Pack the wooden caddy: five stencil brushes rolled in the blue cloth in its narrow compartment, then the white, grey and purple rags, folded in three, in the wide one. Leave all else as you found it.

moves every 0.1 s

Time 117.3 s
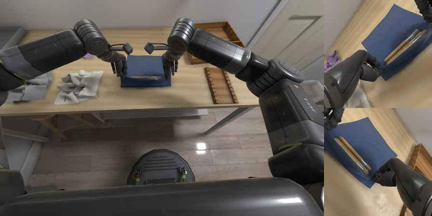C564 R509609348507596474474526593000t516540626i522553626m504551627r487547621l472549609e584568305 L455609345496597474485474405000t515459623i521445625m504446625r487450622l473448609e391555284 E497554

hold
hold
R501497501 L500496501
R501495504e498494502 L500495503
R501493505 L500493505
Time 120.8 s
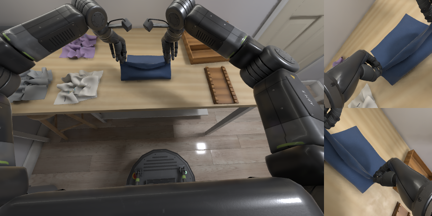C564 R509601365507597475475526593000t516540626i522553626m504551627r487547621l472549609e576561309 L454601362496597474486474404000t515459623i521445625m504446625r487450622l473448609e400551291 E497554

R500502501499500500500 L500502501499500500500
R500505503498500500500 L500504503498500500500
R499507505497499500500 L501507505497500500500
R500507505497500500500 L501507505497500501500
R500506504497500500500 L500507504497501501500
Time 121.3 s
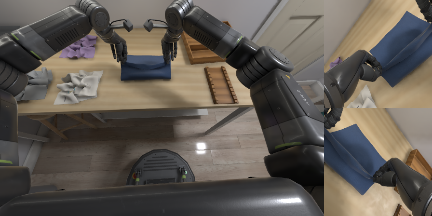C564 R509604367508595471475530592000t516540626i522553626m504551627r487547621l472549609e573562309 L454604364495595470486470406000t515459623i521445625m504446625r487450622l473448609e403552293 E497554

R500506503497500499500 L500506503497501501500
R500506504497500499500 L500507503497500500500
R500507504497500499500 L501507503497500500500
R500507503497500499500 L501507503497500501500
R500508502497500499500 L500507503497500501500
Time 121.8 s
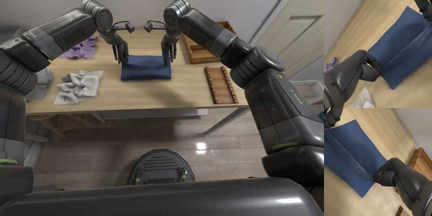C564 R509608369509594466476535590000t516540626i522553626m504551627r487547621l472549609e569562310 L454608366494594465486465408000t515459623i521445625m504446625r487450622l473448609e407553295 E497554

R500508501497500499500 L500508502497500501500
R500508500497500500500 L500508501497500501500
R500507500497500500500 L501508500497500501500
R500507500497500499500 L501508499497500500500
R500508499 L501508498498500500500
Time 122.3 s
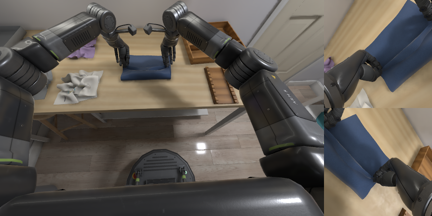C564 R508612369510592461476540588000t516540626i522553626m504551627r487547621l472549609e565563310 L454612366494592461486460409000t515459623i521445625m504446625r487450622l473448609e410555297 E497554

R501508497498500499500 L500507498499500500500
R501507496 L500507497499500501500
R501506496 L501506497
L501504497499500500500
R501501499
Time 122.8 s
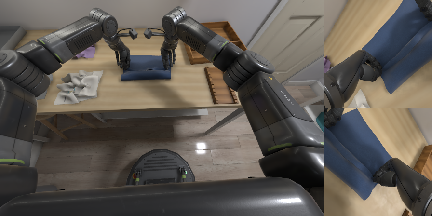C564 R509615368511591459476542588000t516540626i522553626m504551627r487547621l472549609e565565310 L454616365493591458486458410000t515459623i521445625m504446625r487450622l473448609e411557297 E497554

hold
L500498499
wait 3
R501498498
hold
hold
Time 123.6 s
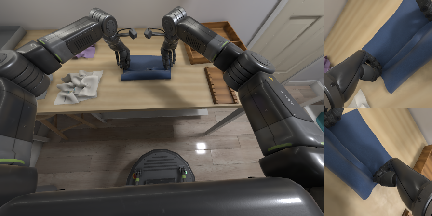C564 R509615368511591460476542588000t516540626i522553626m504551627r487547621l472549609e565565310 L453615365494591458486458410000t515459623i521445625m504446625r487450622l473448609e411557297 E497554

hold
R501498499t500517495 L501498499501500500500
R501497499501500501500t500511497i499494498m500498498r500504501l499503501 L501497499502500500500t500498499i500501499m500499500r500497500l499497500e499496500
R500497499502500501500t499499498i499503499m500506498r500511501l499508500 Lt500505501i500496500m500494501r500492500l498491500
R500497499t499491498i499511500m500513500r500515500l499514501e503497500 L500496498502499500500t500510501i500492500m500491500r500490500l500490500
R500497499502500500500t499489498i499513500m501511499l500512500e502496500 L500497498502499500500t500511501i500492500m500492500r500492499l500492500
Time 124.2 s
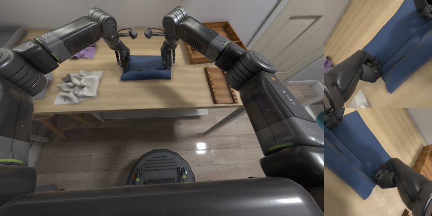C564 R509615368510592461476540588008t515537624i521559626m504560626r487559622l471560610e566565310 L454615365494592461486460409010t515465624i521440625m504440625r487442622l472439609e410556296 E497554

R501496499502500500500i500508499r500507500 L500496499503500500500t500507501r500493500l501494500
Rt500496500i500502499l501504499
R501499499501500500500i500499499
Ri500499500
Rm500499500
hold
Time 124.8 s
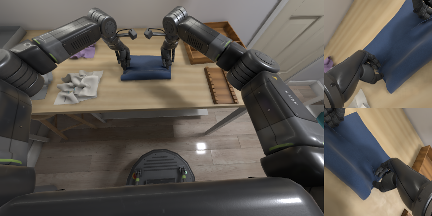C564 R509614368510592463476538589018t515530624i521563625m504563625r487563622l472566609e567564310 L454614366494593463486462409018t515470625i521437625m504437625r487437622l472434609e409556296 E497554

hold
R501493499502498501500 L500493499503502499500
R501488499505496502500 L500487499505504498500
R501480500508493503500 L500479500509506498500
R500478500510491504500 L501477501510509498500
R500480500509488504500 L502480501509512497500
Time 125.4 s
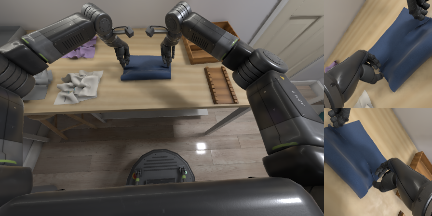C564 R509609369510595471469531590018t515530624i521563625m504563625r487563622l472566609e572563309 L454609366494595471480470407018t515470625i521436625m504437625r487437622l472434609e404554293 E497554

R499486500506485504500 L503487500506515497500
R499491499504483504500 L504491500504517496500
R500493499503483504500 L505493499503517496500
R501494498503483504500 L505493499503517497500
R500493498503483504500 L505493499504517497500
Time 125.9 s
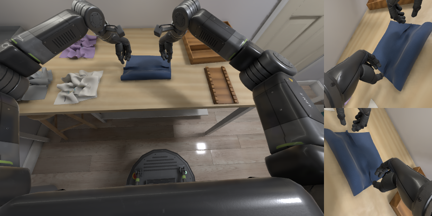C564 R508604369509598483442519579018t515530624i521563625m504563625r487563622l472566609e577564308 L455604367493598482452481414018t515470625i521436625m504437625r487437622l472434609e401555292 E497554

R500494498503483504500 L505493499504517497500
R500493499503483504500 L504494499503517496500
R500494499503483503500 L505494499503517497500
R500493498503482504500 L505494499504518497500e503501502
R500493498503482504500 L505493499504518497500
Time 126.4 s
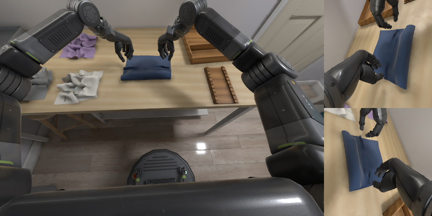C564 R508601369507599491421511560018t515530624i521563625m504563625r487563622l472566609e579565307 L458601367494599490428489431018t515470625i521436625m504437625r487437622l472434609e401557291 E497554

R500493498503483504500 L504492499504517496500
R499494498503483504500 L504493499503517496500
R499494498503483503500 L504494499503517497500
R500494499503485503500 L504495499503515498500
R500494499503487503500 L505495499503513498500
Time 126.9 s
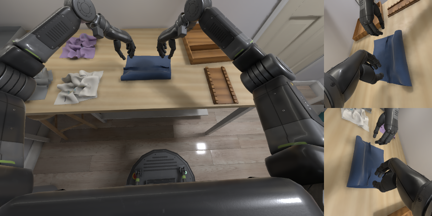C564 R507599369503600497407504535018t515530624i521563625m504563625r487563622l472566609e579566307 L460599368498600497411496454018t515470625i521436625m504437625r487437622l472434609e403558292 E497554

R501495498502489503500e498498501 L503495499502511498500
R500496498502490502500e497497502 L503495499502510498500
R501497499501493501500 L502496499502507498500
R500498499501495501500 L502498499501505499500
hold
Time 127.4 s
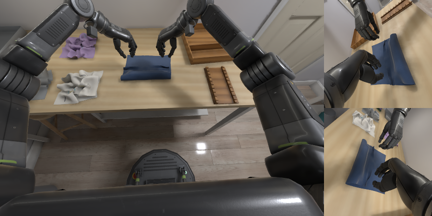C564 R507598369500600500402500521018t515530624i521563625m504563625r487563622l472566609e578565307 L461597368500600500405501468018t515470625i521436625m504437625r487437622l472434609e404559293 E497554

L501498499500501500500
hold
hold
hold
B503500500
B513500500
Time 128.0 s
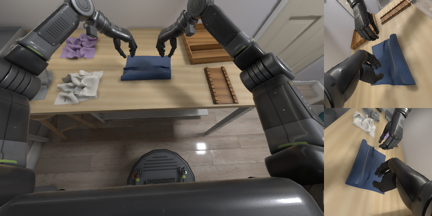C564 R507597370500600500402499521018t515530624i521563625m504563625r487563622l472566609e578565308 L461597368500600501405501468018t515470625i521436625m504437625r487437622l472434609e405559294 E497554

R500499500 B527501500
B539501499
B545501499
B544501499
B537501500
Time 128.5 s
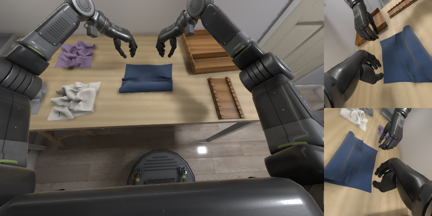C564 R507598369500600500402500521018t515530624i521563625m504563625r487563622l472566609e577565307 L461598368501600500405500468018t515470625i521436625m504437625r487437622l472434609e405559293 E497554

L500495495 B525500500
B512500500
hold
hold
hold
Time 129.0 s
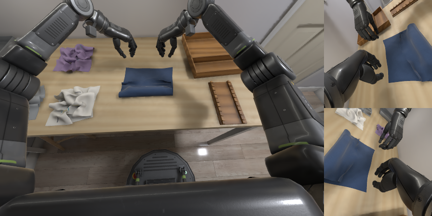C564 R507597369500600501402499521018t515530624i521563625m504563625r487563622l472566609e578565308 L461597368500600501405501468018t515470625i521436625m504437625r487437622l472434609e404559293 E497554

hold
hold
hold
hold
hold
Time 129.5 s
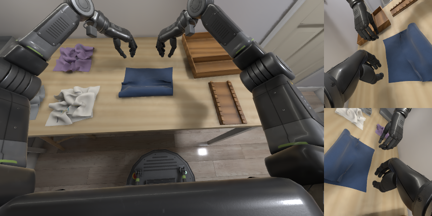C564 R507597369500600500402500521018t515530624i521563625m504563625r487563622l472566609e578565307 L461597368500600500405501468018t515470625i521436625m504437625r487437622l472434609e405559294 E497554

hold
hold
R500501499500499500500t500497500i500503500m500503500r500503500l500503500 L501501499500501500500t500503500i500497501m500497501r500497500l500497500
R500503498500497500500t500492500i500509500m500509500r500509500l500509500 L501503498500503500500t500508500i500492501m500492501r500491500l500491500
R501505497500495500500t500488500i500512500m500513500r501511500l500512500 L501505497500505500500t500512500i500488500m500488500r500489500l500487500
R501507496500494501500t500490500r501510500 L500507497500506500500r500490500
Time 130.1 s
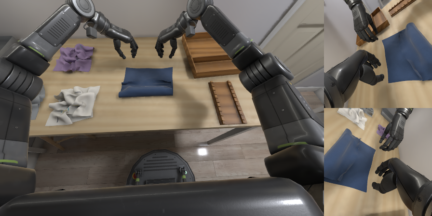C564 R507599369500600500401500517033t515523624i521571625m504571625r487571622l472574609e577566308 L461599368501600500404501472033t515477625i521429626m504429626r487429622l472426609e405560294 E497554

R501509496500493501500i500505500 L501509497500507500500l500495500
R501511496500492501500 L501511497500509499500
R500511496500490500500 L501512497500510499500
R500513495500490500500 L501513496500511500500
R500513495500490500500 L501513496500510500500
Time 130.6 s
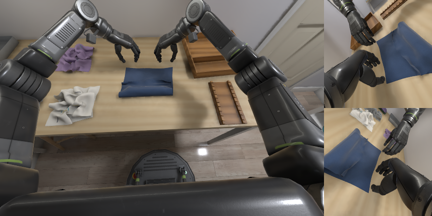C564 R507604367499600500400499503044t515517624i521576625m504576625r488577622l472578609e575569307 L461604367502600500401502486043t515482625i521424625m504424625r487423622l472421609e409563295 E497554

R501512495500491501500 L501512496500510500500
R501510496500491501500 L501511497500509499500
R501511497500492500500 L501510497500508499500
R501512498500495500500 L501511498500505500500
R501512498 L501511498
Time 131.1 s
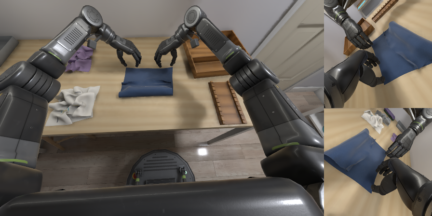C564 R507611366498600499401498489044t515517624i521576625m504576625r488577622l472578609e572571307 L462611366503600500400503500043t515482625i521424625m504424625r487423622l472421609e413565296 E497554

R501511498 L500512499
R500509499 L500510499
R500508499 L500508499
R500507499 L501507499
R500505499 L501505499
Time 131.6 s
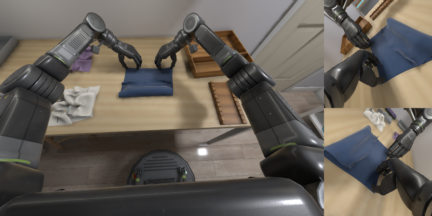C564 R508616366498600499401498489044t515517624i521576625m504576625r488577622l472578609e572573307 L462616366502600500400502501043t515482625i521424625m504424625r487423622l472421609e414568296 E497554

R500503499 L501503499
hold
hold
R499500499t500503500i500497500m500497500r500497500l500497500 L501500499t500495500i500502500m500503500r500503500l500502500
R498500499t500506500i500495500m500495500r500495500l500494500 L502500499t500493500i500505500m500505500r500505500l500505500
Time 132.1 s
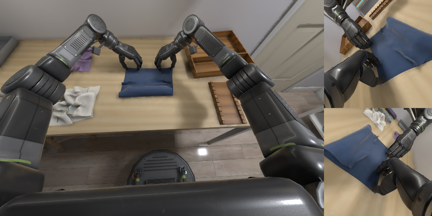C564 R507617366498600499401498489044t515517624i521576625m504576625r488576622l472578609e571574307 L462617366502600500400502501043t515482625i521424625m504425625r487424622l472421609e414568297 E497554

R497500498i500495500r500495500 L503500499r500505500
R497500498i500495500m500495500r500495500l500494500 L504500499t500495500i500505500m500505500r500505500l500505500
R497500499t500504500i500495500m500495500r500495500l500495500 L504500499t500495500i500504500m500505500r500505500l500505500
R497500499t501504500i500495500m500495500r500495500l500495500 L504501498t500495500i500504500m500505500r500505500l500505500
R498500499t501505500i500495500m500495500r500495500l501495500 L503501498t500495500i500504500m500505500r500505500l500505500
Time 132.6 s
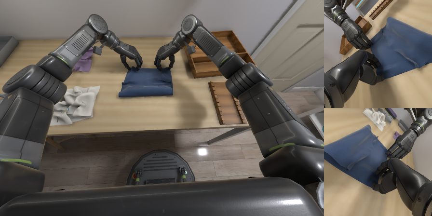C564 R506617366498600499401498489030t515523624i521567625m504568625r488568622l472569609e570574307 L463617366502600500400502501027t515475625i521432625m504433625r487432622l472430609e415568297 E497554

R498500498t500505500i500495500m500495500r500495500l501495500 L503501499t500495500i500504500m500505500r500505500l500505500
R497500498t500505500i500495500m500495500r500495500l500495500 L503501499t500494500i500504500m500505500r500505500l501506500
R497500499t500505500i500495500m500495500r499494500l500495500 L504501499t500494500i500504500m500505500r500505500l501506500
R497500499t500505500i500495500m500495500r499494500l500495500 L504501499t500494499i500505500m500505500r500505500l500506500
R497500499t500505500i500495500m500495500r500494500l500495500 L504501499t500494499i500505500m500505500r500505500l500505500
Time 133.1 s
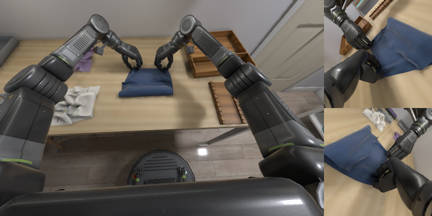C564 R504617366498600500401498489016t515529625i521560626m504560625r487559622l472561609e569574307 L465617366502600500400502501014t515468625i521438625m504440625r487440622l473438609e415568297 E497554

R497500498t500506500i500494500m500495500r500494500l500495500 L504501499t500494500i500505500m500505500r500506500l500505500
R497500498t500506500i500494500m500495500r500494500l500495500 L504500498i500505500m500505500r500506500l500506500
R497500498t500506500i500494500m500495500r500494500l500495500 L504500498t500496500i500505500m500505500r500506500l500506500
R497500499t500506500i500494499m500495500r500494500l500495500 L503501498t500494500i500505500m500505500r500506500l500506500
R498500499t501507500i500493498m500494500r500495499l500495500 L502501499t500494500i500505500m500505500r500506500l500506500
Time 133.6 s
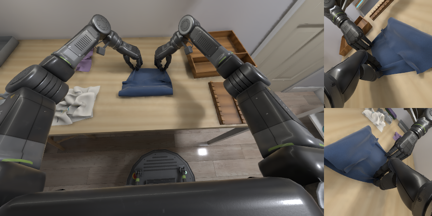C564 R503617366498600500401498489001t514536625i521552626m504553626r487550622l472553609e569574307 L466617366502600500400502501000t515462625i521446626m504448626r487449622l472447610e416569297 E497554

Rt501507499m500494499 Lt500493500i500506500m500506500
Rm500498499 L501501499t500497499i500507499
Rt501512497i499493498m500497498 Lt501492497i500505498m500503498
Rt502515495i499491497m500496497 Lt501486496i499507498m500504497
Lt501482495i499508497m500505497
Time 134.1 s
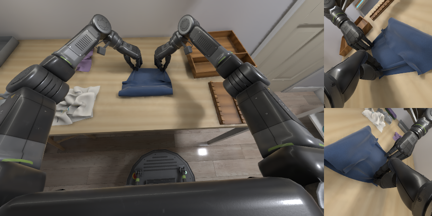C564 R502617366498600500401498489000t514538626i522551626m504551626r487547621l472549609e568574307 L467617366502600500400502501000t515462626i521448626m504450626r487453622l472451609e416569297 E497554

hold
Lm501505498
hold
hold
hold
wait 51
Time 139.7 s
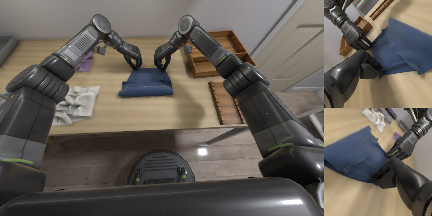C564 R503617366498600500401498489000t515537625i522550626m504550625r487547621l472549609e568574307 L467617366502600500400502501000t515461626i521447626m504451626r487453622l472451609e416568297 E497554

R501496498501500500500 L499496497501500500500e496496499
R502491497502500500500 L498491495502500501500
R503486496503501499500 L496485495503500501500
R503482494504501499500 L496482494503499501500
R503482493504501499500e513493500 L496481493504499501500
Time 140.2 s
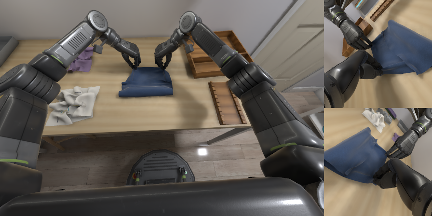C564 R503613365499600503401500490000t515537625i522550626m504550625r487547621l472549609e572573307 L465612365501600503400501500000t515461626i521447626m504450626r487453622l472451609e411566296 E497554

R502483492503501500500 L496482491504499501500
R503484491503501500500 L496483490504499500500
R503484490504501500500 L497483489504499500500
R503485489505501500500 L497484488504499500500
R502486488504501501500 L497484487504499500500
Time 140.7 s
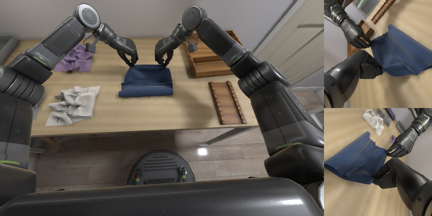C564 R504605361499599510400500491000t515538625i522550626m504551626r487547621l472549609e579571306 L464604360500599510400500499000t515460626i521446627m504450626r487453622l472451609e403564291 E497554

R502486488504501501500 L497485487504498500500
R503486488504501500500 L497485486504498500500
R503488487504500500500 L497487486504499500500
R503489486504500500500 L497488485504499500500e485494490
R503490485504501500500 L497489484504499501500
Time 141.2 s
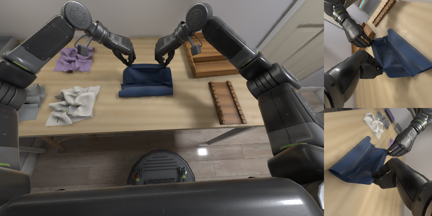C564 R505598355498598518400500492000t514538625i522550626m504552626r487547621l472549609e586571304 L463597354500598518400501496000t515460626i522446627m504450627r487453622l472451609e395563286 E497554

R503491485504501500500 L498490483504499501500
R503492484504501500500 L498491482504499501500
R503493484505501500500 L498492482504499500500
R503493483505501500500 L498492482504500500500
R503493482504501500500 L499493481504500500500
